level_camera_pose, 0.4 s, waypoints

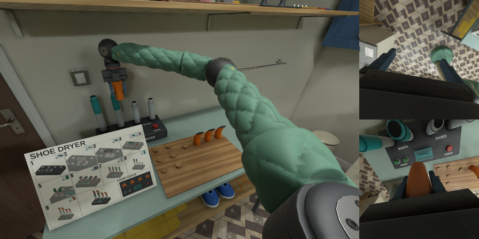R -312 323 749, 1 100 -1, 90 0 43, 49. L -833 128 -110, 0 100 0, 81 0 58, 110. Base. Head -35 33. Camera 667, 0 54 84, 100 -1 0
R422581437501600499590500543049 L292532223500600500581500558110 B500500500 E500500

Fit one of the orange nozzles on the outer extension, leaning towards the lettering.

R396568441500600500590500544039 L292532222
